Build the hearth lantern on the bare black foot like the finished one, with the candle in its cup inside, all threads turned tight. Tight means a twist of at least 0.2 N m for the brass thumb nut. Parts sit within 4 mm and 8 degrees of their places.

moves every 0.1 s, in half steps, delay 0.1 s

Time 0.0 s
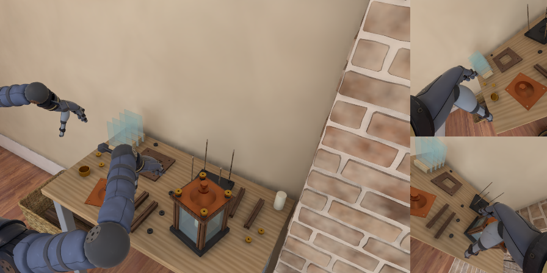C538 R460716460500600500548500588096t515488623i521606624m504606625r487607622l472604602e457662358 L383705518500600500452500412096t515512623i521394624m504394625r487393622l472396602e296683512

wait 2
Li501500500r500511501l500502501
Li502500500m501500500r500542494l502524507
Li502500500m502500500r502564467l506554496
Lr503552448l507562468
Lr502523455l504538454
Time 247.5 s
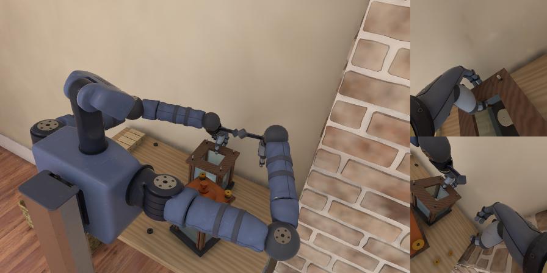C538 R563700480501600505519495598038t515521624i524573626m506574626r490540566l479539559e558679378 L531738540499600499455499411045t514484625i523424625m507424625r490458557l479461554e439685528

Lt501508499i500492500m500492500r500500504l500500502
Lt501506500i500495500m500495500r500501503l500500502
Lt501501500r500503504l500500502
L500500500501500498500r500502504
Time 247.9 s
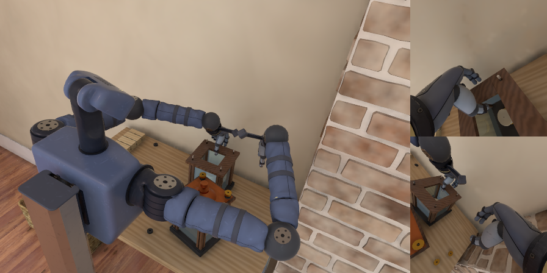C538 R563700480501600505519495598038t515521624i524573626m506574626r490540566l479539559e558679378 L531738540499600499455499411061t515492624i523416625m507416625r490459560l479462556e439685528

L500496500t500499500l501500502
L499490502
L499476502500502500500r500499502l500500502
L497460500500508500500e494474508
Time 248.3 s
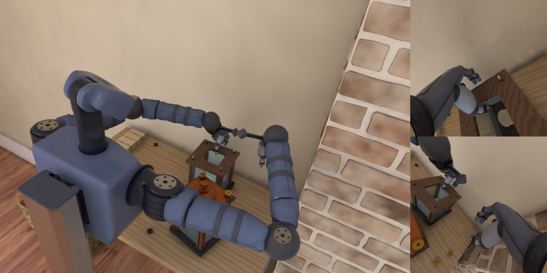C538 R563700480501600505519495598038t515521624i524573626m506574626r490540566l479539559e558679378 L531737540500600500455499411060t515491624i523416625m507416625r490461564l479462558e439685528

L491448498500516500500e481468519
Re502504501 L481444496498522499500e467470528
L462452491498530499500r500500501l501499500
L439468485498534499500
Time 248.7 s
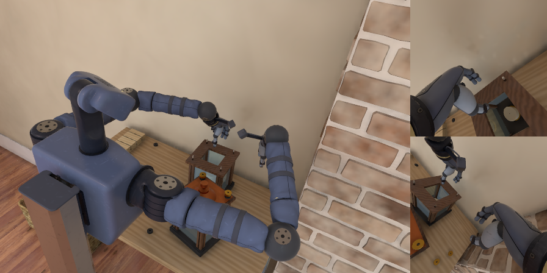C538 R564700480501600506519494598038t515521624i524573626m506574626r490540566l479539559e558680378 L528726539500600499443499418060t515491624i523416625m507416625r490460565l478462559e435679532

L421482482498536499500
L411494479498538499500
L407500478500538500500e400504541
Re502502501 L407502478500536500500e398502534
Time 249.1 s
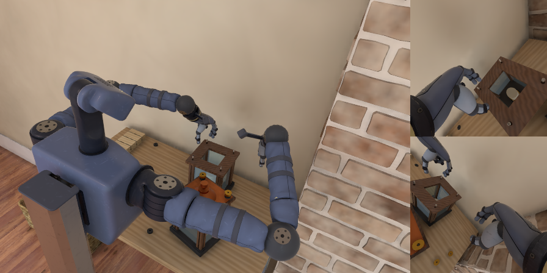C538 R563700480501600505519495598038t515521624i524573626m506574626r490540566l479539559e558680379 L508723535501600500421501439060t515491624i523416625m507416625r490460566l479461559e411678545

L408500477498536499500e395508527
Re498492496 L408500477498538499500e396508520
L405502477498538499500e396508513
L407502478497538500500e396508506
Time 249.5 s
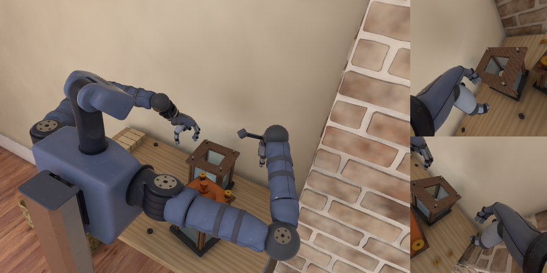C538 R563700480501600506519494598038t515521624i524573626m506574626r490540566l479539559e558679378 L488723530502600499407502463060t515491624i523416625m507416625r490460566l479461559e388680549

L407502478497538500500e400506498
L408502477498536499500
L408500477498536499500
L407500478500538500500
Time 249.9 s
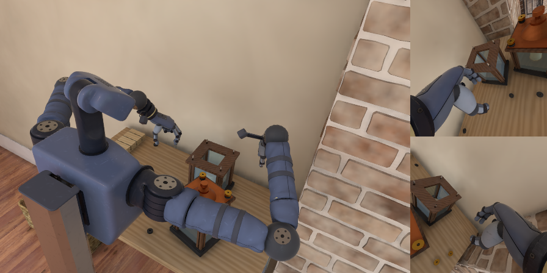C538 R563700480501600505519495598038t515521624i524573626m506574626r490540566l479539559e558680378 L471723525503600498401502487060t515491624i523416625m507416625r490460566l479461559e371681548

L407500478500538500500
L408500479498536499500
L410502481497536500500
L411508479497538500500
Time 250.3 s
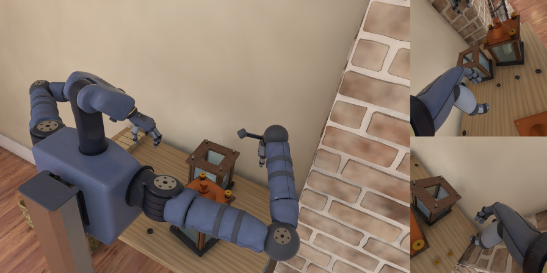C538 R563700480501600505519494598038t515521624i524573626m506574626r490540566l479539559e558680378 L450723521503600498401503515060t515491624i523416625m507416625r490460566l479461559e349682542

L418520479498538499500
L426534483500538500500
L436552485500538500500
L447570488497538500500
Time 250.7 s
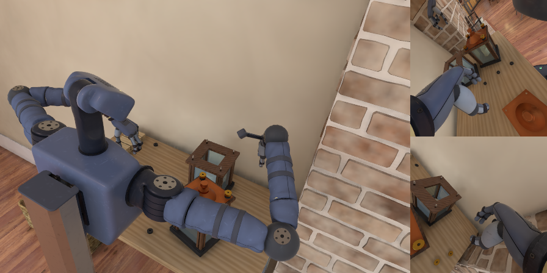C538 R563700480501600505519494598038t515521624i524573626m506574626r490540566l479539559e558680378 L431730516503600497411504545060t515491624i523416625m507416625r490460566l479461559e331685530

L453580490498536499500
L453582490500536500500
L453582490500538500500
L453582490500538500500
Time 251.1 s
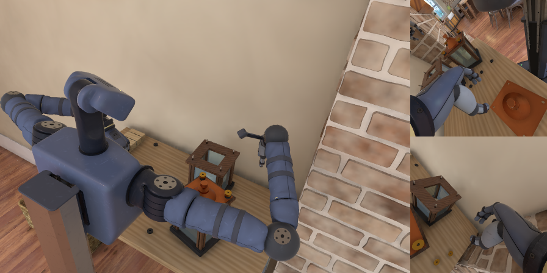C538 R563700480501600505519495598038t515521624i524573626m506574626r490540566l479539559e558680378 L421748513503600495427505568060t515491624i523416625m507416625r490460566l479461559e327689526

L457576491501534498500e500512497
L462568491501532498500e502508501
L470552493501526498500
L479534495500516500500
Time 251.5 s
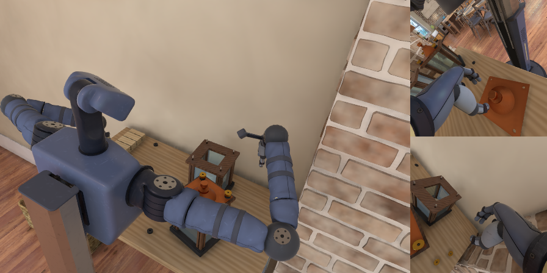C538 R563700480501600505519495598038t515521624i524573626m506574626r490540566l479539559e558680378 L413763512503600495445506583060t515491624i523416625m507416625r490460566l479461559e327691526

L488520496500508500500
hold
hold
hold
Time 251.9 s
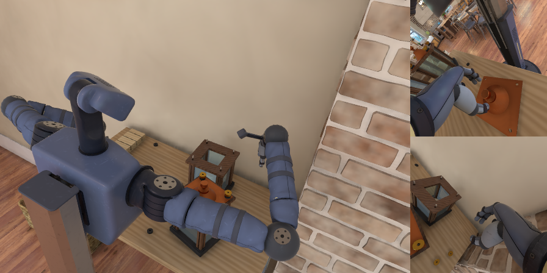C538 R563700480501600505519495598038t515521624i524573626m506574626r490540566l479539559e558680378 L411765511503600495448506585060t515491624i523416625m507416625r490460566l479461559e327692526

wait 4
L500504500t500494500i500505500m500505500
L499510502
L499518502502500501500i500505500m500505500
L500522500t500496500i500505500m500505500
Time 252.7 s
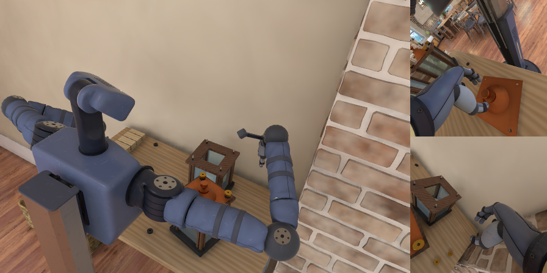C538 R563700480501600505519495598038t515521624i524573626m506574626r490540566l479539559e558680378 L411767511503600495448506585051t515486624i523420625m507420625r490460566l479461559e328692526

L500522500t500496500i500505500m500505500
L497520500
L498518499t500496500
L500512500t501486498i500507499m500506498r500500498l500500498
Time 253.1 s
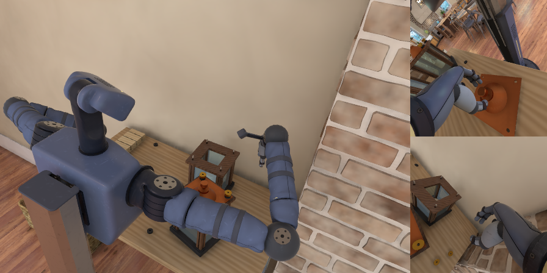C538 R563700480501600505519495598038t515521624i524573626m506574626r490540566l479539559e558680378 L411771511502600496448505585042t515483624i523425625m507425625r490460566l479461559e329694526

L500506500t500498500i500502500m500502500r500500499l500501500
Lt499502500i500499500m500499500r500499500l500500501
Lr500500501
hold
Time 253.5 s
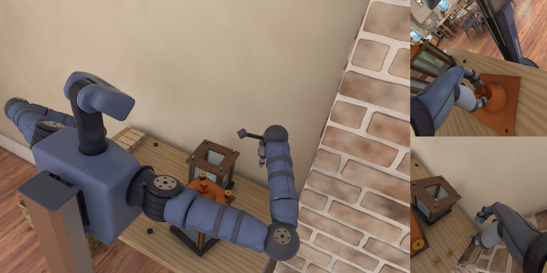C538 R563700480501600505519495598038t515521624i524573626m506574626r490540566l479539559e558680378 L411773511502600496448505585034t515477624i523428625m507428625r490460565l479461559e329694527

Li500499500
hold
Lt500496500i500504500m500503500
Lm500504500
Lt500496500i500504500m500504500
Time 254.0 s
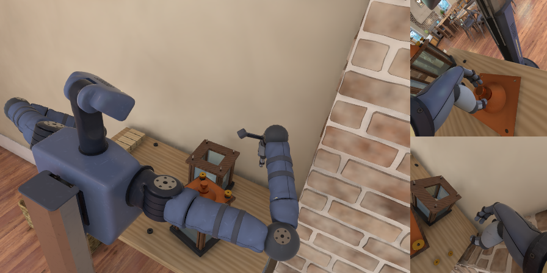C538 R563700480501600505519495598038t515521624i524573626m506574626r490540566l479539559e558680378 L411773511502600496448505585034t515478624i523429625m507428625r490460566l479461560e329694527

Lt500497500i500504500m500504500
Lt500497500i500504500m500504500
Li500504500m500504500
Lt500497500i500504500m500504500
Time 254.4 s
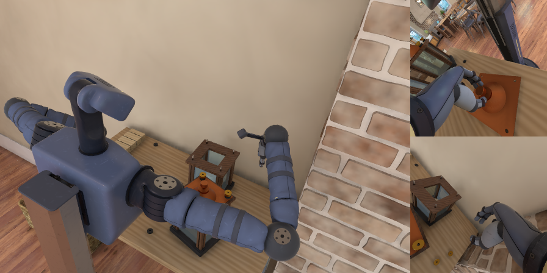C538 R563700480501600505519495598038t515521624i524573626m506574626r490540566l479539559e558680378 L411773511502600496448505585027t515475624i523433625m507432625r490460566l479461560e329694527

Lt500497500i500504500m500504500
Lt500497500i500499500m500499500
Lt500497500i500499500
Lt501494499i500504499m500504499l500500499
Lt502480493i499512496m499512496r500500497l500500497
Lt504467486i498519494m499518493
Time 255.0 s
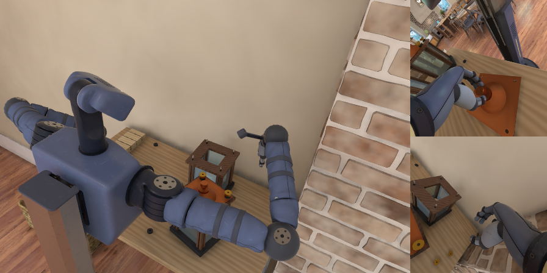C538 R563700480501600505519495598038t515521624i524573626m506574626r490540566l479539559e558680378 L411773511502600496448505585021t515471624i524435625m507434625r490460566l479461559e329694527

Lt504465484i497519493m499518492r500500497l501500497
L500498500t504465484m499518492r500500497l501499498
L500488500i496518493m499518492r500500497l501499498
L500476500r500500497l500499498
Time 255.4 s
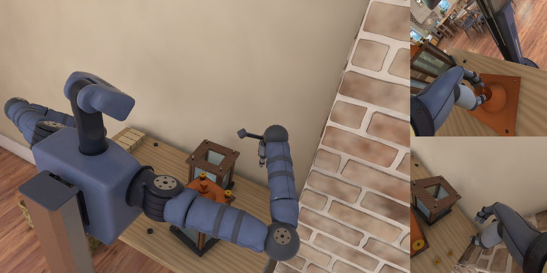C538 R563700480501600505519495598038t515521624i524573626m506574626r490540566l479539559e558680378 L411772511502600496448505585017t515469624i524437625m506436625r490460562l479460556e329694527

L500462500r500500497l500500498
L500452500
L501456498r500499497l500499498
L500468500
